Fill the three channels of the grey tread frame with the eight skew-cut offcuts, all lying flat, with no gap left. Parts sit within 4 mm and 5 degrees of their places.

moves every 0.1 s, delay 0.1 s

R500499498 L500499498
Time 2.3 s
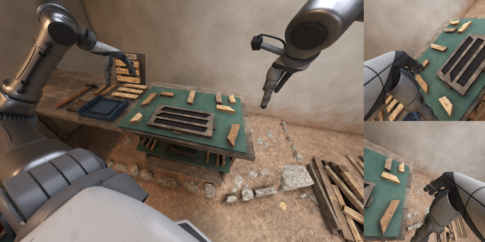C543 R569556341500600500558500582104t509490633i525612635m507613635r489613631e620513262 L435557377500600500442500418104t509510633i525388635m507387635r489387631e370564313 E536543

B502501504
B508504515
B515508529
B523512543
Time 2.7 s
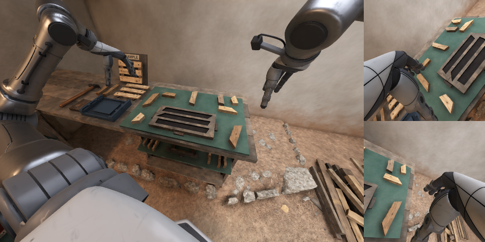C543 R569555342500600500558500582104t509490633i525612635m507613635r489613631e620513264 L434557377500600500442500418104t509510633i525388635m507387635r489387631e369564314 E536543

B529516555
B534519565
B537522571
B538523575
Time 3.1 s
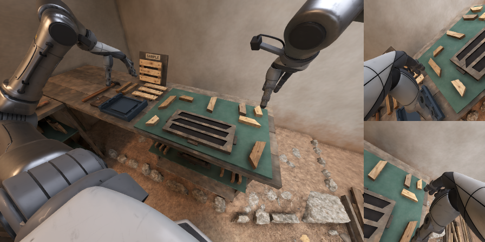C543 R569556342500600500558500582104t509490633i525612635m507613635r489613631e620513263 L434557377500600500442500418104t509510633i525388635m507387635r489387631e369564313 E536543

B538523575
B537521573
B534519566
B529517558
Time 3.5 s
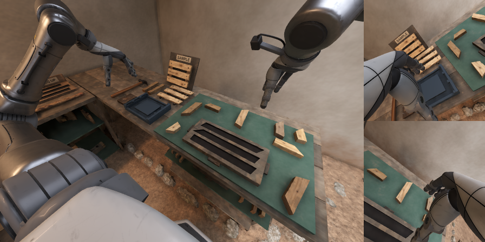C543 R569556341500600499558500582104t509490633i525612635m507613635r489613631e620513262 L434558376500600500442500418104t509510633i525388635m507387635r489387631e370564312 E536543

B524514546
B517509533
B509505518
hold
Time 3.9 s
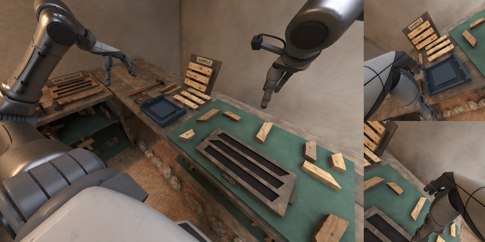C544 R569556341500600499558500582104t509490633i525612635m507613635r489613631e621513261 L435558376500600500442500418104t509510633i525388635m507387635r489387631e370564311 E536543

hold
hold
hold
hold
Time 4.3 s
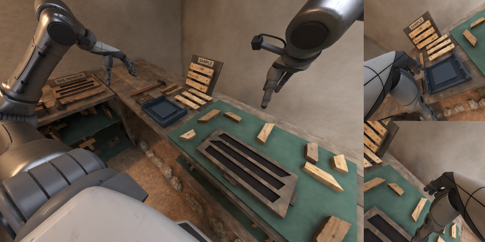C543 R569556341500600500558500582104t509490633i525612635m507613635r489613631e620513263 L435557377500600500442500418104t509510633i525388635m507387635r489387631e370564313 E536543

E492500
E469501
E435503
E402505
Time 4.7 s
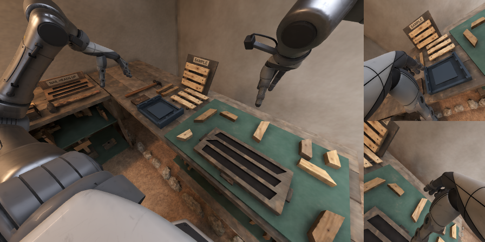C544 R558556348500600500549500587104t509490633i525612635m507613635r489613631e616513275 L420557369500600500451500413104t509510633i525388635m507387635r489387631e362564299 E530544

E379505
E373505
E386505
E414504
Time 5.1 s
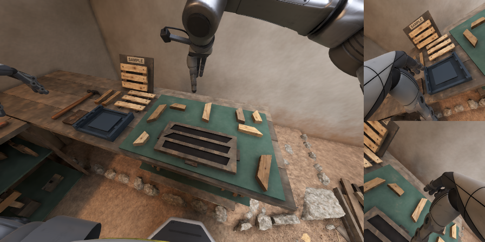C545 R493555361500600500501500600104t509490633i525612635m507613635r489613631e580512326 L362557313500600500499500400104t509510633i525388635m507387635r489387631e346564224 E501545

hold
hold
hold
hold
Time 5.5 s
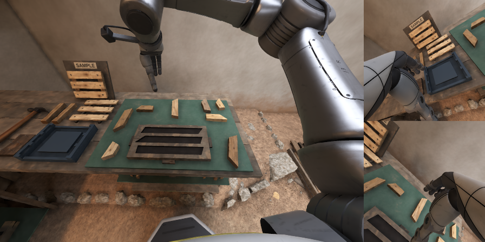C545 R471555358500600500483500599104t509490633i525612635m507613635r489613631e562512338 L350557289500600500516500401104t509510633i525388635m507387635r489387631e349563198 E491545

hold
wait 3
L502500501
L504502505500500499500e499501504
R502499499 L506506509500499498500e498505510
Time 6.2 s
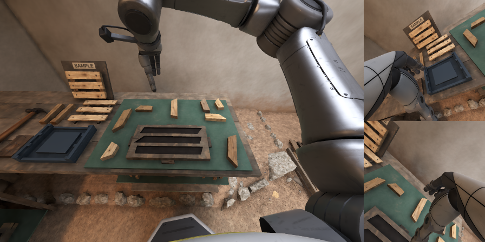C545 R470555358500600500483500599104t509490633i525612635m507613635r489613631e562512339 L350558290501600500517500401104t509510633i525388635m507387635r489387631e349564198 E491545

L508509514500499498500e498506512
L510512519500499497500e497507517
L513513524500499497500e497507520
L516517527500498497500e497509524
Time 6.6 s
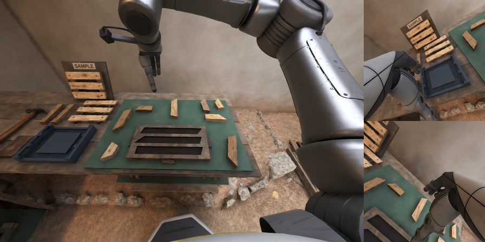C545 R471555358500600500483500599104t509490633i525612635m507613635r489613631e562512339 L354563297505600499518498402104t509510633i525388635m507387635r489387631e348567205 E491545

L520517531500498496500e497508528
L524519534500499496500e497509531
L528518537500499497500e497507533
L533518538500500497500e498506536
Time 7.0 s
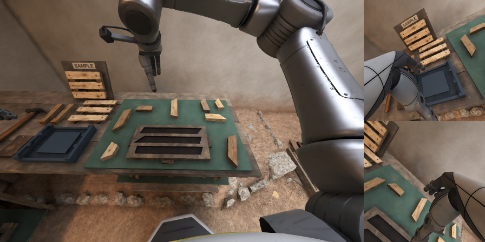C545 R471555358500600500483500599104t509490633i525612635m507613635r489613631e562512338 L363571312510599498520496402104t509510633i525388635m507387635r489387631e346569217 E491545

L536516538500500498500e499505538
L539515537e501504540
L542514536501500499500e502500540
L544513534501501500500e503498540
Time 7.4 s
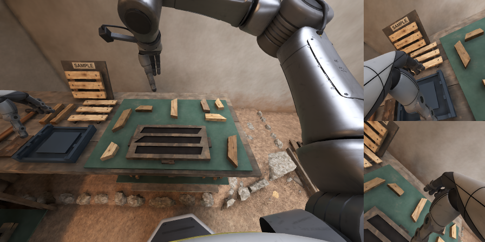C545 R471555358500600500483500599104t509490633i525612635m507613635r489613631e562512338 L379578328512599497520494402104t509510633i525388635m507387635r489387631e346569233 E491545

L544512531e504495539
L543511528501501501500e505492538
L541509524501501502500e506488537
L539508521502501503500e506488533
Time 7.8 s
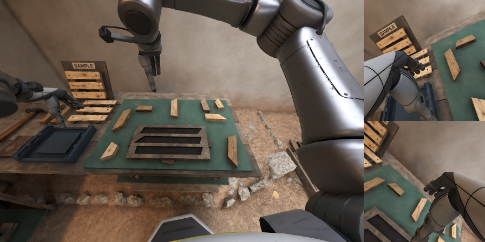C545 R471555358500600500483500599104t509490633i525612635m507613635r489613631e562512338 L396583340509599496519494402104t509510633i525388635m507387635r489387631e348565249 E491545

L536507517502501503500e506486529
L532506514502501503500e506485526
L528505511502501503500e507485524
L523504509502501503500e507486521
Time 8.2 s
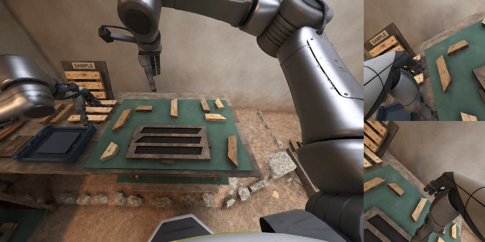C545 R470555358500600500483500599104t509490633i525612635m507613635r489613631e562512338 L409586347504600498518497402104t509510633i525388635m507387635r489387631e350558261 E491545

L519503506502501503500e506487517
L515503504e505491513
L511501503501501501500e504492510
L508501501e503493508
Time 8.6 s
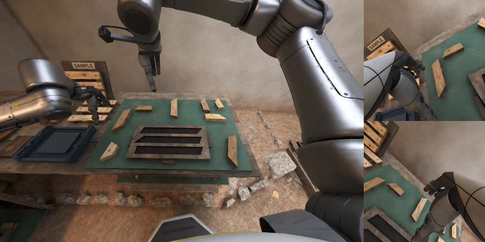C545 R470555358500600500483500599104t509490633i525612635m507613635r489613631e562512338 L415588350501600499517499401104t509510633i525388635m507387635r489387631e352553266 E491545

L505500500501500501500e502497505
hold
hold
hold
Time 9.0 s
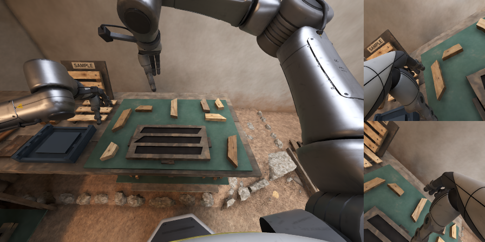C545 R470555358500600500483500599104t509490633i525612635m507613635r489613631e562512338 L416588350500600500517500401104t509510633i525388635m507387635r489387631e352551267 E491545

hold
hold
L502498498
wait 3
R501499499
Lr499511501
Lr499545493
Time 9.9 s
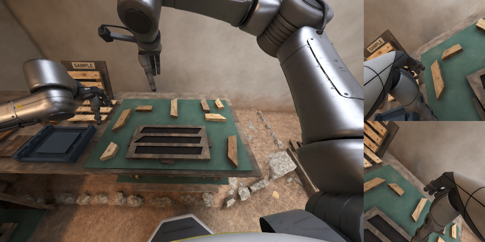C545 R470555358500600500483500599104t509490633i525612635m507613635r489613631e562512338 L416588350500600500517500401104t509510633i525388635m507387635r489387631e352551267 E491545

Li501500500r500564468
Lr501555443
Lr502526449
hold
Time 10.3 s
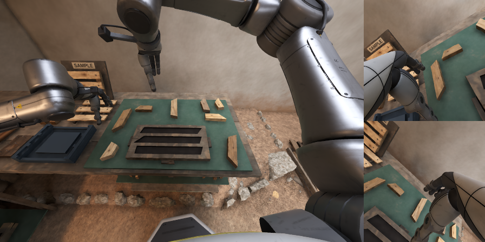C545 R470555358500600500483500599104t509490633i525612635m507613635r489613631e562512338 L416588350500600500517500401104t509510633i526388635m507387635r489456589e352551267 E491545

hold
Lr500500497
hold
Rr499489501
Rr499455493
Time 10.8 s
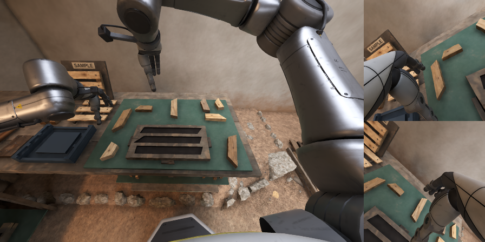C545 R470555358500600500483500599104t509490633i525612635m507613635r489613631e562512338 L416588350500600500517500401104t509510633i526388635m507387635r489456572e352551267 E491545

Ri501500500r500436468
Rr501445443
Rr502474449
hold
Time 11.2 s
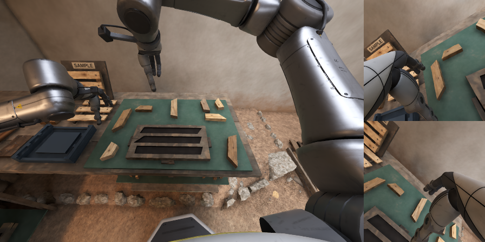C545 R470555358500600500483500599104t509490633i526612635m507613635r489544589e562512338 L416588350500600500517500401104t509510633i526388635m507387635r489456571e352551267 E491545

hold
R502500499500501500500t500502501i500499500r500500497 L501499499500501500500t500498501i500501500
R508503497500504500500t501506501i500496501m500496500 L501501497500505500500t501494501i500504501m500504500
R514508494500508500500t501509501i500493501m500493500 L502504494500510500500t501491501i500508501m500507500
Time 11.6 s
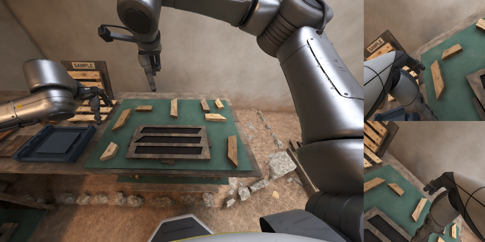C545 R471555358500600500484500599104t509491633i526611635m507613635r489543572e562512338 L416588350500600500515500401104t509509633i526389635m507387635r489456571e352551266 E491545

R522513491500514500500t502510500i500490500m500490500 L502507490500517500500t502490500i500510500m500510500
R530518489500519500500t501507500i500489500m500489500 L502510488500523500500t501493500i500511500m500511500
R538524486500524500500i500491499m500489500e512492496 L502513485500529500500i500509499m500511500
R544529484500528500500t500502499i500491500m500489500e512479490 L502516483500534500500t500498499i500509500m500511500
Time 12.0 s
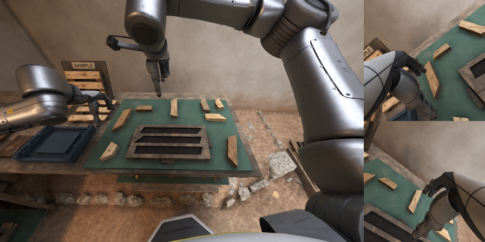C545 R481562354500600500507500600082t511502635i526599636m506601635r489543571e567511337 L416592346500600500488500401082t511498635i526401636m506399635r489456571e349551257 E491545

R547530482500530499500t501506500i500490500m500489500e509474487 L502517481500536500500t501494500i500510500m500511500
R547530482499531499500t501509500i500489500m500489500e506478488 L502517481500537499500t501491500i500511500m500511500
R547530483499531499500t502510500i500496500m500495500e505484491 L502517482500537499500t502490500i500505500m500505500
R548530484499531499500t502509500i500496500m500496500e506493495 L502517483500537499500t502491500i500504500m500504500
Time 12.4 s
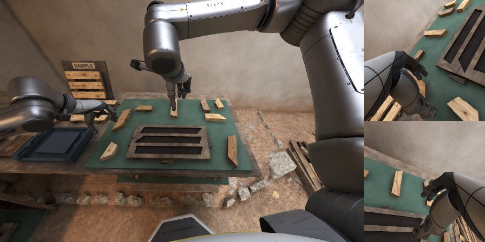C545 R500575348499600500548500588062t512508634i526587636m506587635r489543571e571502333 L417599338500600500439500421062t512492634i526413635m506413635r489456571e347547249 E491545

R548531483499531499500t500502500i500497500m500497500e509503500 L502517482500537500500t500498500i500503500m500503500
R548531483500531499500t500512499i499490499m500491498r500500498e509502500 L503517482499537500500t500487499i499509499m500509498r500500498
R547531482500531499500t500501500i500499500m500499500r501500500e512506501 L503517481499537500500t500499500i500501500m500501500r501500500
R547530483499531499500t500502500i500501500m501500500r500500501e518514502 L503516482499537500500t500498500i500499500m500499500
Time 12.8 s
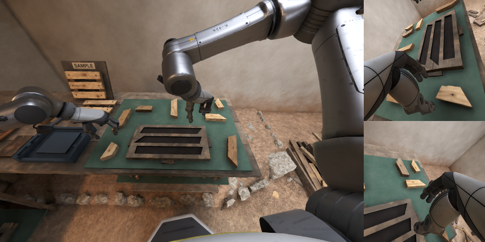C545 R519588341500600501581500559047t513518634i525580635m506581634r489543570e576503332 L417607331500600501407500462046t513482634i525420635m506419634r489456570e347550251 E491545

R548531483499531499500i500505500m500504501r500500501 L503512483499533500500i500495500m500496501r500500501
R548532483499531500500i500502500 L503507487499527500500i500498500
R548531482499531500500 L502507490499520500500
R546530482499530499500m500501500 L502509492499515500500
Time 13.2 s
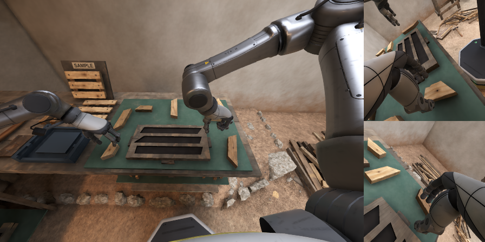C545 R538601334499600500598501517051t513517634i525584635m507584635r489543571e588512332 L418612325500600501400500505051t513483634i525416635m506416635r489457571e348554256 E491545

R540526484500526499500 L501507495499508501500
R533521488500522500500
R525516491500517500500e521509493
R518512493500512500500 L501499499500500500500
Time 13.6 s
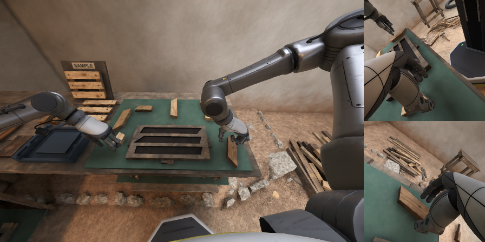C545 R554612329500600500598500481052t513517634i525584635m507585635r489543571e600519329 L418614324500600500401500515051t513483634i525416635m506416635r489457571e349556257 E491545

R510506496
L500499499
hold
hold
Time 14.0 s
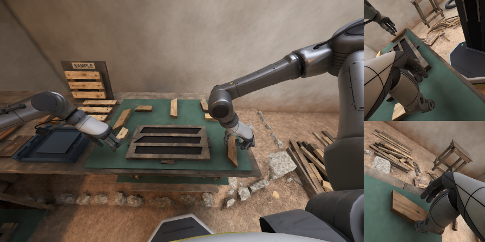C545 R557614328500600500597500474052t513517634i525584635m507585635r489543571e602520328 L418614324500600500401500515051t513483634i525416635m506416635r489457571e349556257 E491545

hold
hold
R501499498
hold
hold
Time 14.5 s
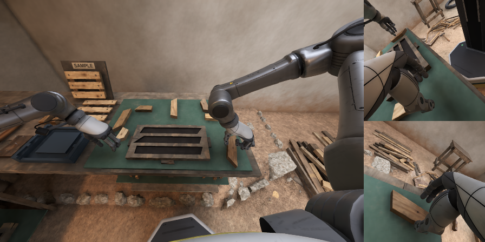C545 R558614327500600500597500474052t513517634i525584635m507585635r489543571e602520328 L418614324500600500401500515051t513483634i525416635m506416635r489457571e349556257 E491545

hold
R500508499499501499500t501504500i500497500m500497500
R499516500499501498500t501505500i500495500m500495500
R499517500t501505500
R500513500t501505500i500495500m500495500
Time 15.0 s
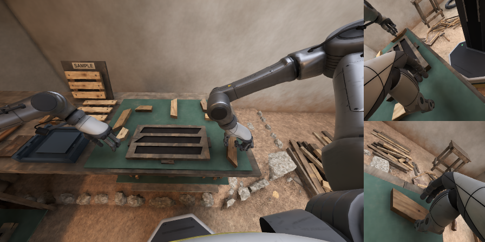C545 R557618328502600499596498473045t514520634i525581635m507581635r489543571e599523331 L418614324500600500401500515051t513483634i525416635m506416635r489457571e349556257 E491545

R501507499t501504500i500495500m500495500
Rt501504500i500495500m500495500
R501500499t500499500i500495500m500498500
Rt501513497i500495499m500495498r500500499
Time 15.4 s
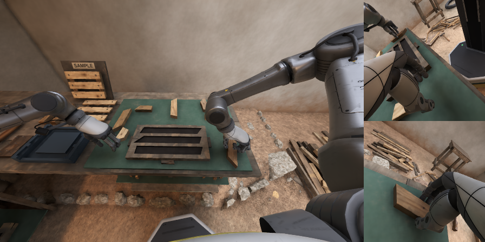C545 R557621328502600499596498473038t514523634i525576636m507577636r489543571e599525331 L418614324500600500401500515051t513483634i525416635m506416635r489457571e349556257 E491545

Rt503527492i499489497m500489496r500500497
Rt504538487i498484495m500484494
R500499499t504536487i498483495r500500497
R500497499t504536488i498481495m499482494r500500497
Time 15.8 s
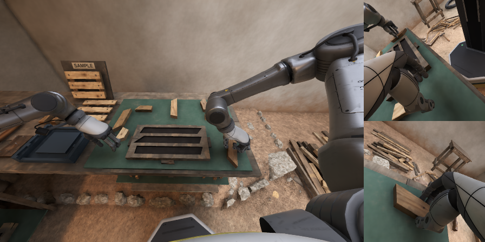C545 R557621328502600499596498473034t515526634i526576635m507576635r489543569e599525331 L418614324500600500401500515051t513483634i525416635m506416635r489457571e349556257 E491545

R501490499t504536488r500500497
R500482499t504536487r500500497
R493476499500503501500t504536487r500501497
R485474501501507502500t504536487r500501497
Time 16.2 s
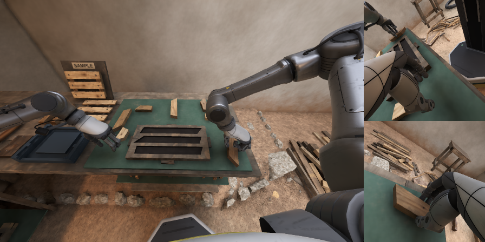C545 R557616328502600499596498473034t514526634i526575635m507576635r489543565e600521330 L418614324500600500401500515051t513483634i525416635m506416635r489457571e349556257 E491545

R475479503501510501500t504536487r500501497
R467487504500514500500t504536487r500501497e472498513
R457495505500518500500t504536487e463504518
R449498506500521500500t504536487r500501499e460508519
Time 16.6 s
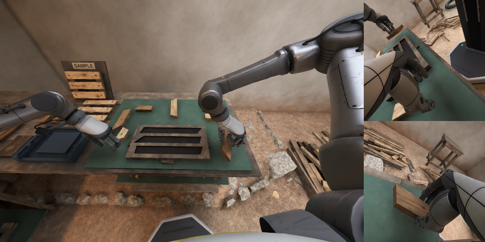C545 R545609329501600500590499457034t514526634i526575635m507576635r489545561e590520334 L418615324500600500401500515051t513483634i525416635m506416635r489457571e349556257 E491545

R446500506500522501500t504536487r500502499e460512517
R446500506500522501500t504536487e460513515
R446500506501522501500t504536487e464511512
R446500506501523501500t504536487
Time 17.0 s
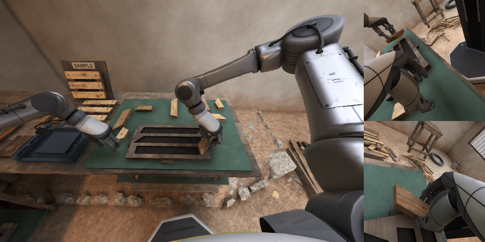C545 R522609332501600499572499431034t514526634i526575635m507576635r489547560e573524340 L418615324500600500401500515051t513483634i525416635m506416635r489457571e349556257 E491545

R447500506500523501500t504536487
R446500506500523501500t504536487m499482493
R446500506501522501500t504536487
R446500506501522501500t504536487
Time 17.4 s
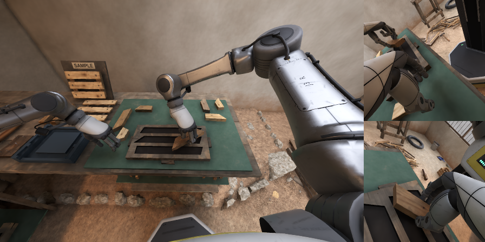C545 R499609334502600499545498411034t514525634i526575635m507576635r489547560e558529343 L418614324500600500401500515051t513483634i525416635m506416635r489457571e349556257 E491545

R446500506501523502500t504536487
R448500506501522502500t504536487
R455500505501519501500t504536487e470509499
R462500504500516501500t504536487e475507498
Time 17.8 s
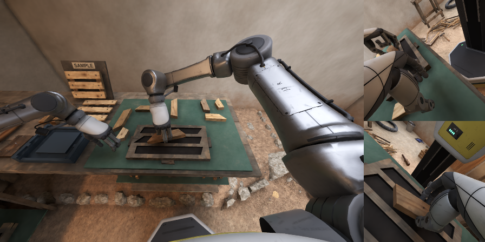C545 R477609337501600499515499401034t514525634i526575635m507576635r489547560e545534343 L418614324500600500401500515051t513483634i525416635m506416635r489457571e349556257 E491545

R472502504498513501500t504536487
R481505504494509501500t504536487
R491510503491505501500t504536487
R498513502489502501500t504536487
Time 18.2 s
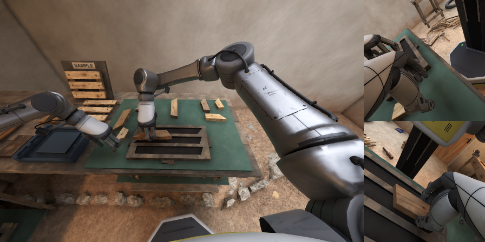C545 R465610339501600492499492400034t514525634i526575635m507576635r489547560e538540343 L418614324500600500401500515051t513483634i525416635m506416635r489457571e349556257 E491545

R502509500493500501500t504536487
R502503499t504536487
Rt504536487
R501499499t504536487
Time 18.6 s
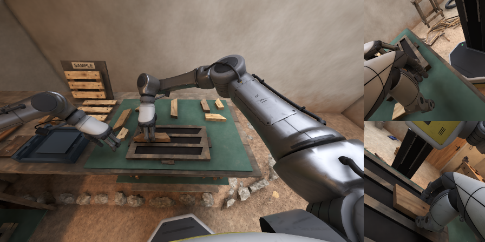C545 R465614339500599484498484401034t514525634i526575635m507576635r489547560e537545343 L418614323500600500401500515051t513483634i525416635m506416635r489457571e349556257 E491545

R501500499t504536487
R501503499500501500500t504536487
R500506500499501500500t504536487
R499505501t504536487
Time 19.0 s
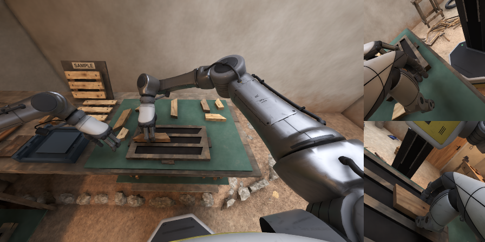C545 R465615339500599484498484401034t514525634i526575635m507576635r489547560e537546343 L418614324500600500401500515051t513483634i525416635m506416635r489457571e349556257 E491545

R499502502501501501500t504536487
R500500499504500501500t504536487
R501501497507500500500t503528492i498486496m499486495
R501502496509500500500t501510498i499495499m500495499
